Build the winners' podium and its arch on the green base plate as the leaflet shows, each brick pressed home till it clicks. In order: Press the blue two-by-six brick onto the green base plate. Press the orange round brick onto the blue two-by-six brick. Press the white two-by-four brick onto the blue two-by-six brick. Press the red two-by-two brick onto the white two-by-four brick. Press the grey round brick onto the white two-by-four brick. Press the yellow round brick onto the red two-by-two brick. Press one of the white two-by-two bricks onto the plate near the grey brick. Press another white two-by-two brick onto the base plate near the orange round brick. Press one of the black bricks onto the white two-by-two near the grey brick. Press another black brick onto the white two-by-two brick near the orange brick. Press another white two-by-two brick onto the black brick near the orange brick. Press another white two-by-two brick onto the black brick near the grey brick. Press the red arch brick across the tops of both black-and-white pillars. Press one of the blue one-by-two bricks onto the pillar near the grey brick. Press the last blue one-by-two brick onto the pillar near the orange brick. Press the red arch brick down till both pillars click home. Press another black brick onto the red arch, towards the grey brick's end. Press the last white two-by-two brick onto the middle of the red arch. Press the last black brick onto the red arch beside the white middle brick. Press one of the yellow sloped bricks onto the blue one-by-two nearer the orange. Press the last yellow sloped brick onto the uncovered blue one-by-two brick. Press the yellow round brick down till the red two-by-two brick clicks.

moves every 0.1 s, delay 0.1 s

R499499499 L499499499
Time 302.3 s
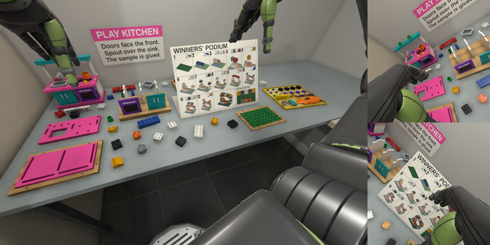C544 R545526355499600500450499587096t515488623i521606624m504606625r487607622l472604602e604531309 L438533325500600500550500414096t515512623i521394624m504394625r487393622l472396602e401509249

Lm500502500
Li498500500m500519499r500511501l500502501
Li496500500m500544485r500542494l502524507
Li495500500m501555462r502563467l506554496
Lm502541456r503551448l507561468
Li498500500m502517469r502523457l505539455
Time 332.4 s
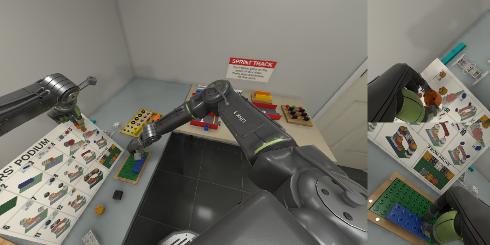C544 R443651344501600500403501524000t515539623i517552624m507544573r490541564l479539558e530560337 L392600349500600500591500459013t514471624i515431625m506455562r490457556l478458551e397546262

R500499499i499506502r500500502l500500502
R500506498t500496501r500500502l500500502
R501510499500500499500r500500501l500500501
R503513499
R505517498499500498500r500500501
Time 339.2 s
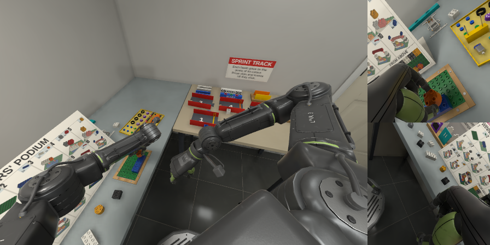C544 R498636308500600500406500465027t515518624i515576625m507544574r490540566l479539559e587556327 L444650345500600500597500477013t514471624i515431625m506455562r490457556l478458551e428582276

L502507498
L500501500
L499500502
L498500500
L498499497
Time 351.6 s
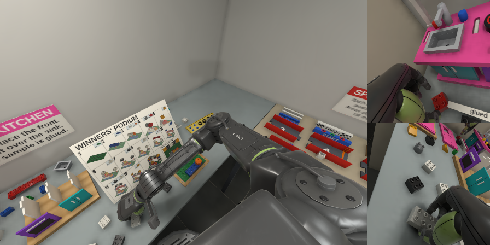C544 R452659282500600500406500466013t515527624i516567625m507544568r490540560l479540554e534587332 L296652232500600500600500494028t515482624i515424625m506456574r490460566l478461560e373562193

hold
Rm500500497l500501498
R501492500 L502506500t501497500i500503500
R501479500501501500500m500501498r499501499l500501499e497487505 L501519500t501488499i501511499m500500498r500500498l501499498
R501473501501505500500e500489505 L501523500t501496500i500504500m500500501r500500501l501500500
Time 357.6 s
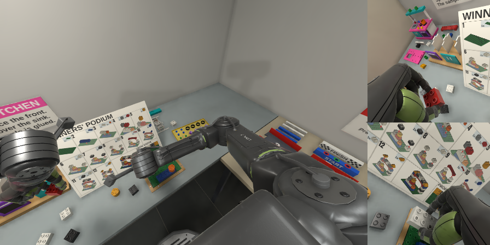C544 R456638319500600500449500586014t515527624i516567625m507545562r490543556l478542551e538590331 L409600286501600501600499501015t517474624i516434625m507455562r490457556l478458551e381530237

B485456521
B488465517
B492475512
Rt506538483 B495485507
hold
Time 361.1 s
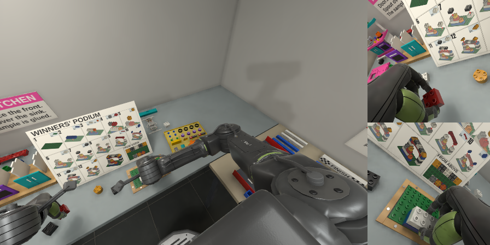C544 R457652321499600499449500586014t515527624i516567625m507545562r490543556l478542551e542596328 L394638280500600500582500442015t515474624i516434625m507455562r490457556l478458551e372555212

R503512500
R504514500
R504513500499501499500
hold
R504512500499500498500
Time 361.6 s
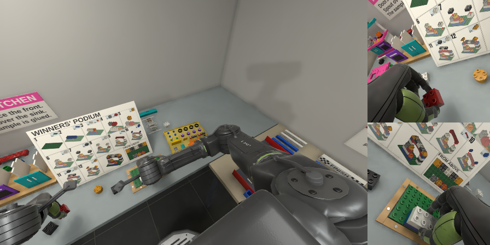C544 R456654322499600499450500586014t515527624i516566625m507545562r490543556l478542551e541597328 L393638280500600500582500442015t515474624i516434625m507455562r490457556l478458551e371555213

hold
hold
R503505499500500499500t503530489i504472489
R502501499500500500500t501511498i501490498
R501500498t499499500i499501500 Li506534484
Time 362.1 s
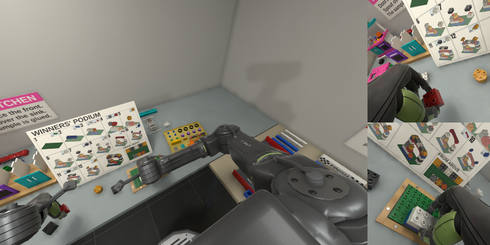C544 R456654322500600500450500587014t516526624i518566625m507545562r490543556l478542551e541597328 L394638280500600500582500442015t515474624i516434625m507455562r490457556l478458551e371555213

Rt497497500i495503500
Rt499496499i499505499
R502498499t500491500i498509500m500499505r500500503l501498502
R501487499t500493500i498509500m500499506r500499504l500499502e499493505
R500474500500499500500t500497500i498504500m500500506r500498507l501498506e498487508
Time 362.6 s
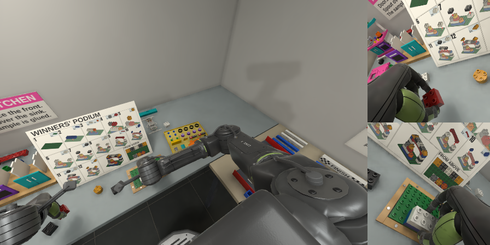C544 R457654321500600499450501586023t515520624i516572625m507545564r490543556l478541551e542597327 L394638280500600500582500442014t515474624i515434625m507455562r490457556l478458551e372555212

R496463504500494500500m500500506r500499504l500499503e498481511
R491457507500489500500m500500505r500500504l501498503e498475513
R486455510500486500500m500499504r500500502l501499503e497473513
R483454512500485500500r500500502e495471512 L503499501
R482455513500486500500r500500502e494471511 L513500507500502500500
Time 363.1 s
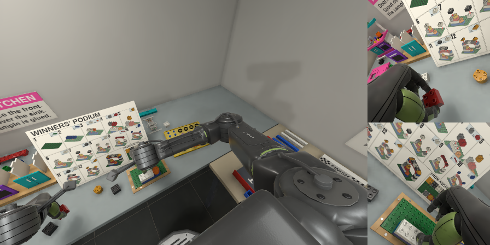C544 R453634323499600499438500578028t515517624i514576625m507544573r490541564l479539557e540586333 L394638280500600500582500442014t515474624i515434625m507455562r490457556l478458551e372555212

R482456513500486500500 L525500514500504500500
R482456514500485500500r500499501l500501501 L536500521500506500500
R482456514500485500500 L543500526500507500500
R481456514500486500500 L547500528500508500500e516506551
R481456514500486501500 L547500528500508500500e520504551
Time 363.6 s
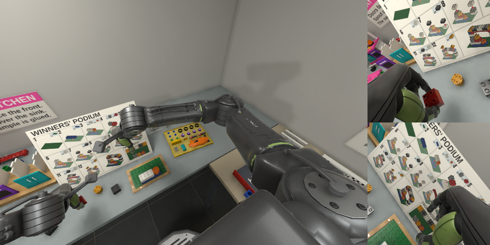C544 R442610331500600500418501558027t515517624i514576625m507543574r490540566l479539559e536571337 L408639289500600500577500436014t515474624i515434625m507455562r490457556l478458551e375557227

R483458513500486501500 L546500528500508500500e523507547
R485462512501488500500 L547501528500508500500e526508545
R487469508501490500500 L547500528500508500500e528507542
R491477506500493500500 L546500527501508500500e530507538
R496487503500496501500 L546500527501508500500t503462483i507535483e530506534
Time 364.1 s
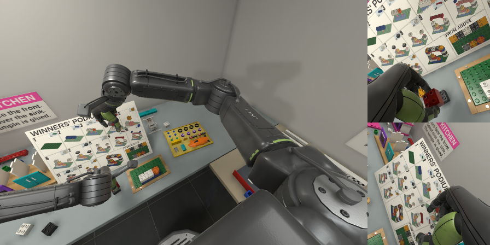C544 R433589337501600500407501537027t515517624i514576625m507543574r490540566l479539560e529559337 L433639304500600499566500425014t515474624i515434625m507455562r490457556l478458551e388560253

L546501527500508500500e533507532
L544503527500508500500e533508528
L540506524500507499500t503462483i506534484e531509523
L526512515501504499500e522510514
L512516506501502500500
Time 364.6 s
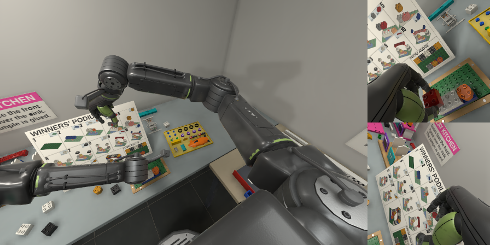C544 R431586338500600500406500533027t515517624i514576625m507543574r490540566l479539560e528558337 L457642319500600499554499416014t514474624i515434625m507455562r490457556l478458551e405565269

R499499498 L503511501
hold
Lt510463484i504535483
hold
Lt512463484
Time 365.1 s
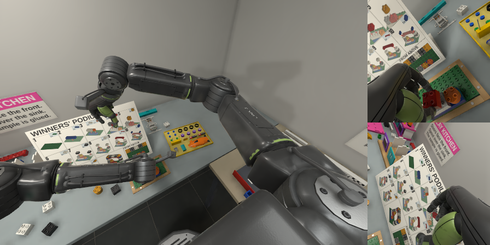C544 R431587338500600500406500533027t515517624i514576625m507543574r490540566l479539560e528558337 L460646321500600500553500415013t508473623i517434625m507455562r490457556l478458551e409568271

Li505534484
L499499498
R499499498 L498499498
hold
hold
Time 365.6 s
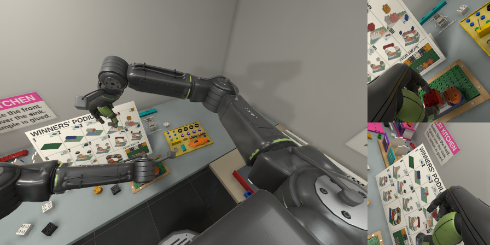C544 R431586338500600500406500533027t515517624i514576625m507543574r490540566l479539560e527558337 L460646321500600500553500415014t515474624i515434625m507455562r490457556l478458551e408568271

hold
L501505499500500499500
L501509498
L502506499500500499500
L503501501
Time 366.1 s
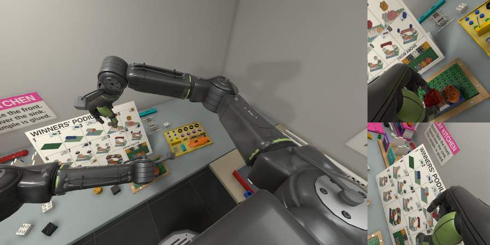C544 R431586338500600500406500533027t515517624i514576625m507543574r490540566l479539560e527558337 L460649321501600500553499415014t516474624i515434625m507455562r490457556l478458551e408570270

L501500501
L498500499
L499499500
L501500501
L501504500
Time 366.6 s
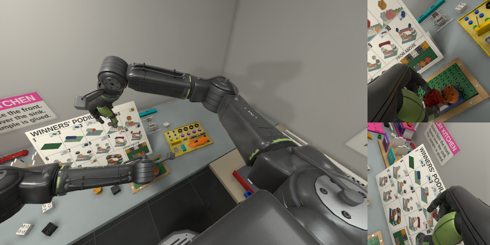C544 R431586338500600500406500533027t515517624i514576625m507543574r490540566l479539560e527558337 L460649321502600500553499415015t515474624i515434625m507455562r490457556l478458551e408570270

L500507498
L499509498499500500500
L499509498
L500509498
Lt504462484i507535483
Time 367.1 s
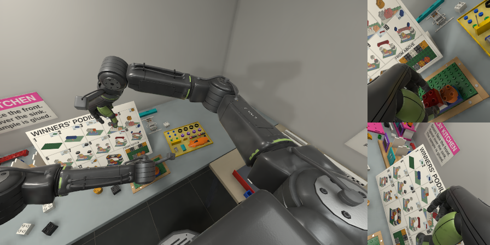C544 R431586338500600500406500534027t515517624i514576625m507543574r490540566l479539560e527558338 L460650322502600500553499415014t515474624i515434625m507455562r490457556l478458551e408571271

hold
hold
L500505498t502480494i503519494
L500501498500500500500t501500500i500500501
L500501499t500502500i500498500
Lt500504500i500496500
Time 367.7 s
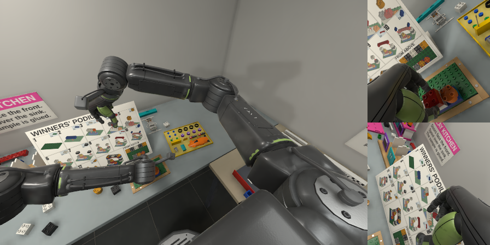C544 R431587338500600500406500533027t515517624i514576625m507543574r490540566l479539560e527558337 L460650322502600500553499415017t515476624i515433626m507455562r490457556l478458551e408571270

Lt500509500i500491500m500501503r500501502l500501501
L500496498i500491500m500501507r500504504l501503503e501495502
L500484498t500504500i500495500m500501509r500501505l500501504
L498472497r500501503l500501503
L485468490500502500500t500498500m500500505r500499505l500499504
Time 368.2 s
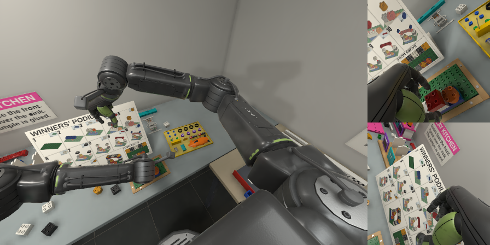C544 R431586338500600500406500533027t515517624i514576625m507543574r490540566l479539560e527558337 L460646321502600500553499415029t515484624i515424625m507457570r490459560l478460554e408569270

L469471482500504500500e467474479
L458481476500504500500e460477469
L453491473500504500500r500500502l500500501e459484461
L452497472500505500500
R500501498 L453498473500505500500r500501501l501500501
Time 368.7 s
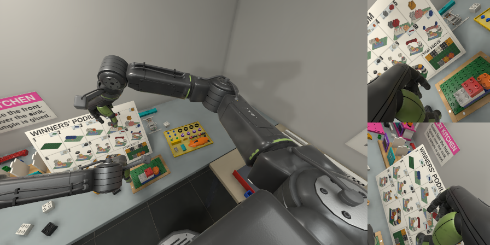C544 R431586338500600500406500533027t515517624i514576625m507543574r490540566l479539560e528558337 L441636311502600500547499412027t515482624i515424625m507456574r490459565l478460558e391558258

R496510493 L453499473500504500500r500501501l501500501e469491449
R491519487500498500500 L453499473500504501500e474488448
R486529481500497500500 L453500472500504501500l500501501
R482536478500497500500 L453499473500505500500
R481541476500496500500 L452499473499505500500e487499437
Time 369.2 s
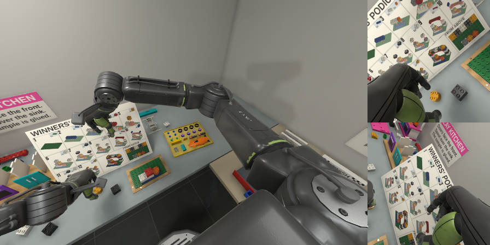C544 R426597332500600500405500531027t515517624i514576625m507543574r490540566l479539560e524562336 L415636296501600500539500408027t515482624i515424625m507456574r490460566l479460559e375553228

R481540476501496500500 L453499473500504500500e493506438
R481539476501497500500 L453499473500504500500e499505441
R482539476500497501500 L453499473500504500500e503502447
R482539476500497501500 L454499474500504501500e507502453
R482540477500496500500 L454499474500505501500e508502459
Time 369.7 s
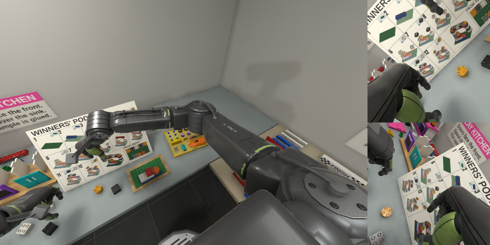C544 R415619319501600500403500525027t515517624i514576625m507543574r490540566l479539560e514574331 L388636282501600500531500405027t515482624i515424625m507456574r490460566l478461560e373554195

R482540477500496500500 L454499474500505500500e509502464
R483541478500497501500 L453498474500505500500e509502470
R486540481500497501500 L454499473500505501500
R489538485500497501500 L454499473500505501500
R494532491 L455501474500505501500
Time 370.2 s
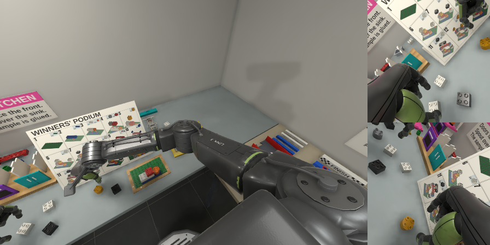C544 R405642308501600500402501518027t515517624i514576625m507543574r490540566l479539560e505585321 L362636267501600500523500403027t515482624i515424625m507456574r490460566l478461560e378555177

R499524496500499501500e494508491 L457506475500505501500
R501512499e497502496 L463518479500505500500
Re498501498 L471527484500505500500
R502499500500500500500 L484529491
R502499500 L496525497
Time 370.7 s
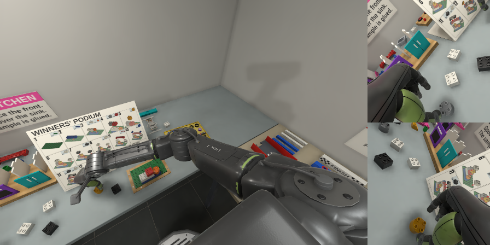C544 R404651307500600500401500517027t515517624i514576625m507543574r490540566l479539560e502590316 L341646256501600500515499401027t515482624i515424625m507456574r490460566l478461559e377556178

L501513499501501501500
L502503499
hold
hold
hold
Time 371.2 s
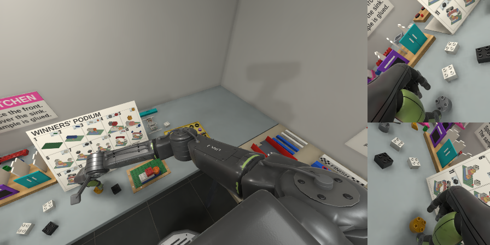C544 R404651307500600500401500517027t515517624i514576625m507543574r490540566l479539560e502590317 L340651255500600500514500401027t515482624i515424625m507456574r490460566l478461560e376558181

hold
L503497501
R502498500 L504496502
hold
hold
hold
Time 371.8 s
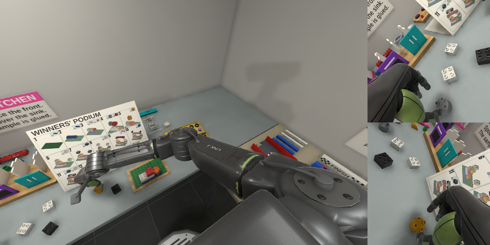C544 R404651307500600500401500517027t515517624i514576625m507543574r490540566l479539560e503590317 L341651256500600500514500401027t515482624i515424625m507456574r490460566l478461560e376558181

R501511501t501501500i501499500 L503507496
R500522501t501508499i501492499m500500499r500500499l500500499 L504515493499499500500i500501500
R500520500t500504500i500496500m500500501r500500501l500499500 L503517495t501493499i501507499r500500499l501500499
R501511500501501500500t500504501i500497501r500500501 L502514499t500496500i500505500r500500501l501500500
R502504500t500502501i500498501l500500501 L502511500t500496500i500504500r500500501
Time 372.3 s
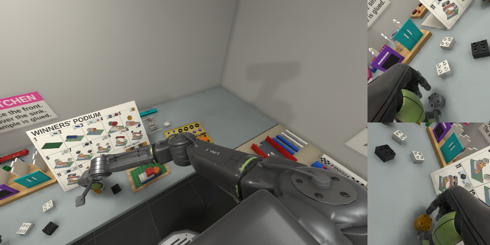C544 R404659307500600500401500517020t515522624i515572625m507543574r490540566l479539559e502593314 L342657254500600499515499401022t515479624i515428625m507456574r490460566l479461559e376560182

Rt500503500i500496500 L502508500t500498501i500503501
R502499500t500505500i500494500 Lt500497500i500504500
R501497500t500505500i500495500 Lt500496500i500505500
R501486500t500507498i501493498m500501499r500500499l500500499 Lt500495500i500506500
R503473500t501521493i503479493m500500497r500500497l501500497 L501496500t500491498i501509498r500500499
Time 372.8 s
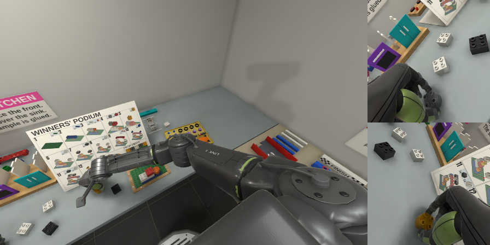C544 R404659307501600501402500517016t515525625i515569626m507543574r490540567l479539560e502593313 L342661254500600500515499401017t515476624i515432626m507456574r490460567l479461559e376562184

R512464506500504500500t504534486i506467485 L502485500t502477493i504523492m500500497r500500497l500500498
R522462514500508500500t504537484i506464483m500500497r500500497l501500497e519485523 L504471500t504464485i507535483
R533470521500510500500t504537484i507463483m500500497r500500497l501500497e528488525 L512460505500498500500t504463484i506536483m500500497r500500497l500500497
R541482525500510500500m500500497r500500497e535494522 L524459511500496500500t504462483i506537482m500500497r500500497
R544491527499509500500m500500497r500500497l500500498e538498519 L535469518500495500500m500500497r500500497l501499498
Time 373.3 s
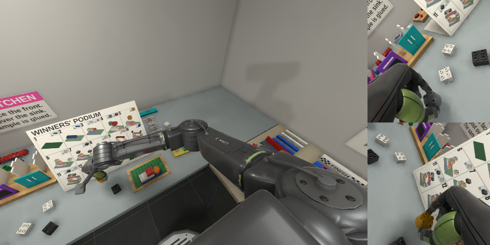C544 R415642314500600501404500529013t515527624i516567625m507543570r490540562l479539556e511587324 L345648256500600500517500401014t515473624i515434625m507456571r490460563l479461557e377558179

R543496527499509500500m500500497r500500497l500500498e538499515 L542482522499495500500m500500497r500500497l501499498
R543498527500509499500e538498513 L545491524499495500500t504463484i506537482m500500497r500500497l500499498
R544497527500509499500m500500497r500501497l500501498 L547495526500495500500
R545498527500509500500 L548499526500494500500m500500497r500499497l500500498
R545497528500510500500 L548498527500494500500
